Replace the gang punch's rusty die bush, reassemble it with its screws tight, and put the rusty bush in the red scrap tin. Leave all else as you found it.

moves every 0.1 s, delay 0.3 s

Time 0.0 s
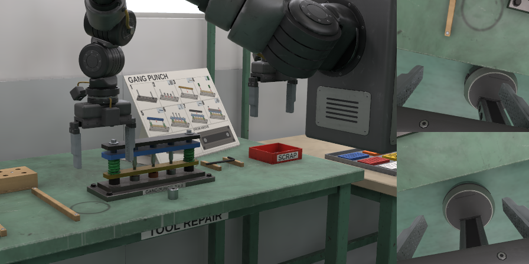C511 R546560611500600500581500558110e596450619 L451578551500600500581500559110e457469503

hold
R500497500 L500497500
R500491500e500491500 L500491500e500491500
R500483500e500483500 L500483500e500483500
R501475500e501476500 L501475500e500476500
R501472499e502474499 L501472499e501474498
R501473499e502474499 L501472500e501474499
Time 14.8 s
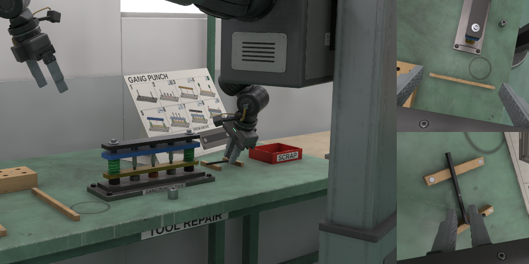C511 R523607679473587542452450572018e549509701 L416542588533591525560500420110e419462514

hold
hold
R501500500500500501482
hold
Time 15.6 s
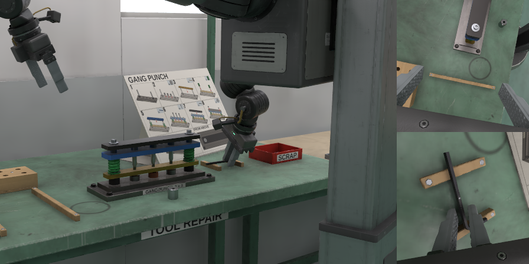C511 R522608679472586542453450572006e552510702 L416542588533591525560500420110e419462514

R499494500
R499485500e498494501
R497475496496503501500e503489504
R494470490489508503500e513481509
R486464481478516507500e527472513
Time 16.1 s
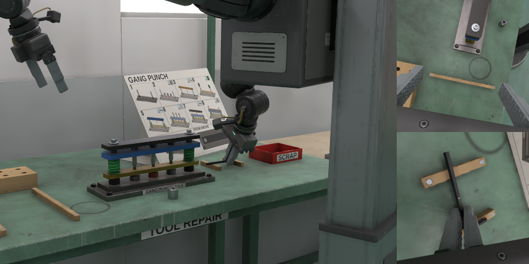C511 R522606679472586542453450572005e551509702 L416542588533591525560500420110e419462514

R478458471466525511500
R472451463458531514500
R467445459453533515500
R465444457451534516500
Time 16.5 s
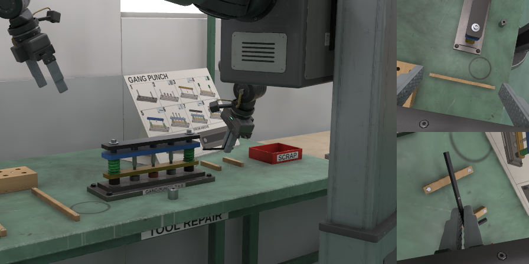C511 R519594674472592528467463587005e560499707 L416542588533591525560500420110e419462514

R463445456450534517500e549497505
R466456455453533516500
R468469456457530515500
R475485461465524512500
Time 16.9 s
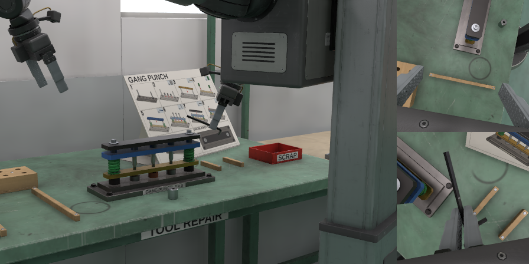C511 R506574658457589487513521597005e579493711 L416542588533591525560500420110e419462514

R482495470474518509500
R489500481484511506500
R495501491
R499501497498502501500
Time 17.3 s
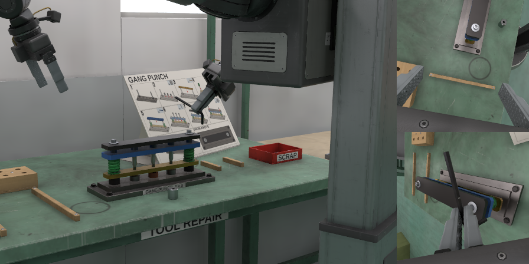C511 R495563642434566465536569563005e585504710 L416542588533591525560500420110e419462514

hold
hold
R496502503500500501500
R493503507
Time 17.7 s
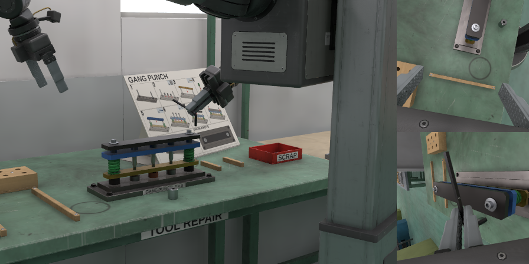C511 R494563639429560464538576553005e586507709 L416542588533591525560500420110e419462514

R492504508
R492504508500501501500
R493504505
R495504502
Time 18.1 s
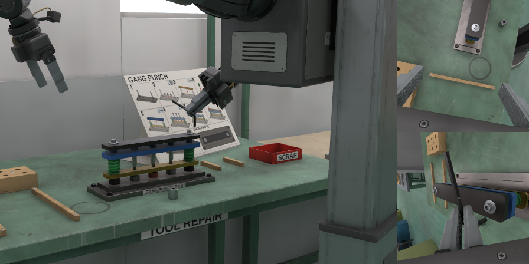C511 R492564640429560464537576553005e586508709 L416542588533591525560500420110e419462514

R497504499
R498503497
R499502497
R499502497499500500500
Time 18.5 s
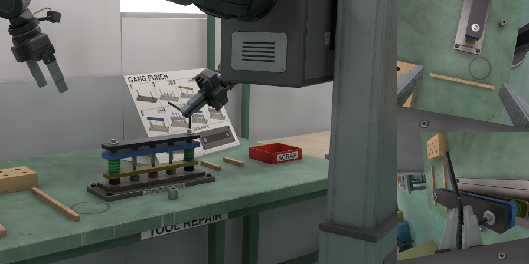C511 R489566642428559464537577552005e585509709 L416542588533591525560500420110e419462514

R500503500492500499500
R500503503485500498500
R501504506481503498500
R501504507482504499500
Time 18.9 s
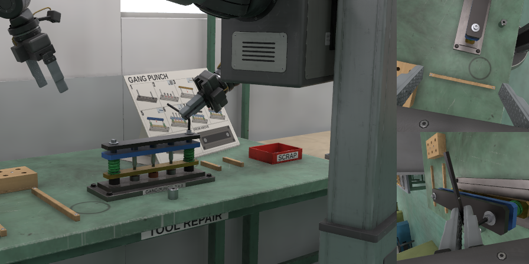C511 R489567641428559464537577552005e585510709 L416542588533591525560500420110e419462514

R501504504488499499500
R500503501495492499500e495495502
R499501500498492499500
hold
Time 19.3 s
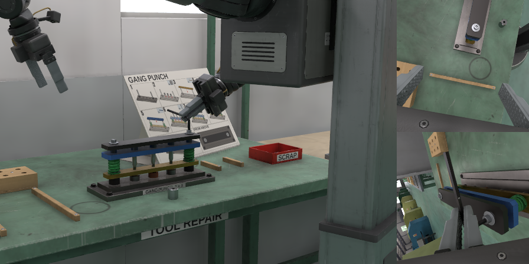C511 R489568644428550452540586531005e590512708 L416542588533591525560500420110e419462514

hold
hold
hold
R500500501501500500516
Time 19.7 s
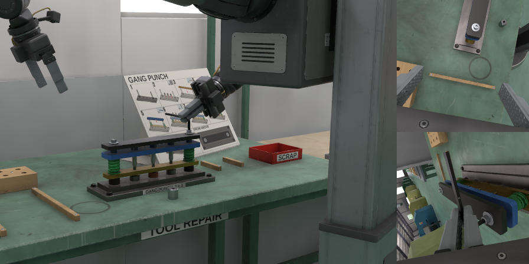C511 R488569643433549445539587531005e588511709 L416542588533591525560500420110e419462514

hold
hold
hold
hold
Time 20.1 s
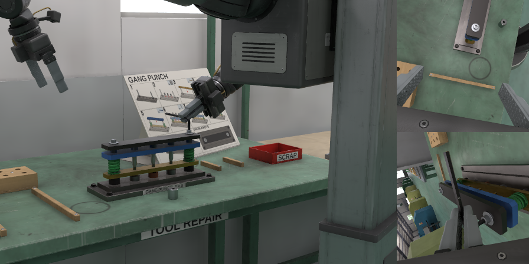C511 R489569643432549445538587531005e588511709 L416542588533591525560500420110e419462514

hold
hold
hold
R497500503
R491501509499500499500
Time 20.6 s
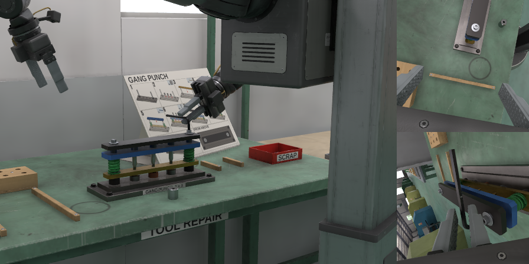C511 R489569644432550446538587531021e588510709 L416542588533591525560500420110e419462514

R484502518498501498500
R477504526497502498500
R477504528498502498500
R480503524498502498500
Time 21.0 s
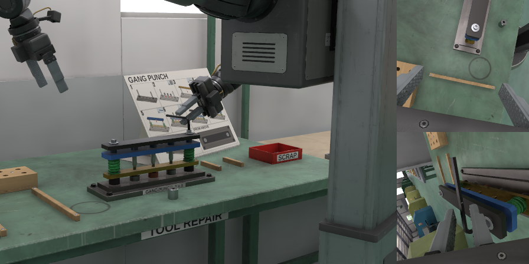C511 R485569647433550445539587530021e586510709 L416542588533591525560500420110e419462514

R487501516
hold
R499500501
hold
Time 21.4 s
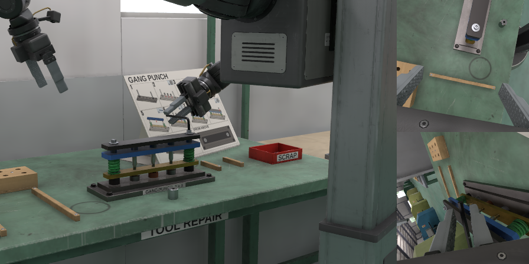C511 R477570657433550445542587527021e581510709 L416542588533591525560500420110e419462514

R500500500500500500479
hold
hold
hold
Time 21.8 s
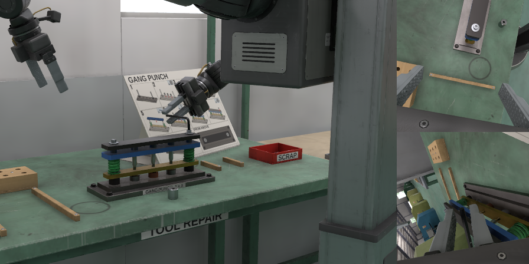C511 R477570657433550445542587527021e581510708 L416542588533591525560500420110e419462514

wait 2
R499500498500498500500
R496500495500493500500
R493500491500487500500
R491501488500483500500e469493498
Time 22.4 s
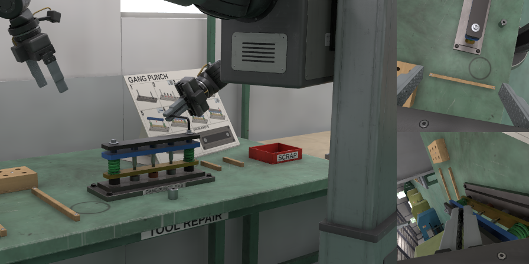C511 R477570657433550445542587527005e580510708 L416542588533591525560500420110e419462514

R489501485500480500500
R489502483500479500500
R490502482500479500500
R491502481501479500500
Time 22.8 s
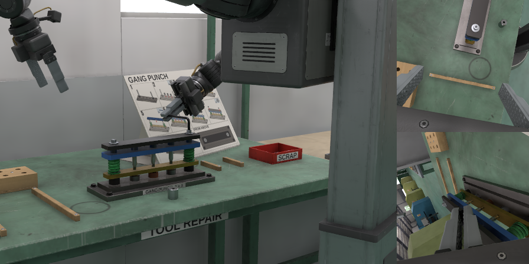C511 R475570654443550434537587533005e570508708 L416542588533591525560500420110e419462514

R492502481501480501500
R494502481501480501500
R495502482500483501500
R497502485500486500500
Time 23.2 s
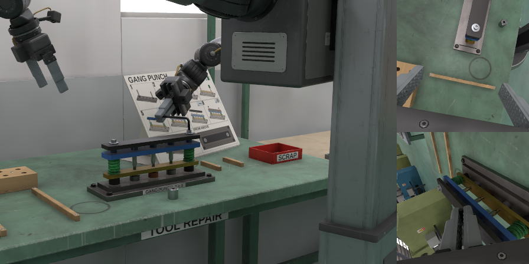C511 R472570648465550421526587543005e554505704 L416542588533591525560500420110e419462514

R498502490500491500500
hold
hold
hold
